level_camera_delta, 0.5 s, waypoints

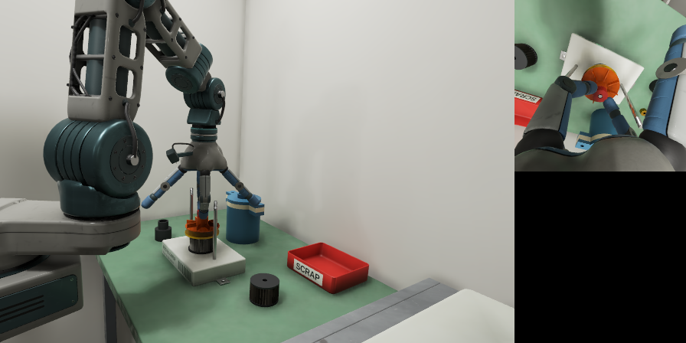R -116 241 765, 0 100 0, -23 -1 97, 22, tips 0 -20 157, 124 0 138, 0 21 157, -124 0 138. Base. Camera 375, 1 19 98, 100 -5 0

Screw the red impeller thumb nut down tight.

R500500500500602500480t500518489i487500510m500472482r511500509 B500500500
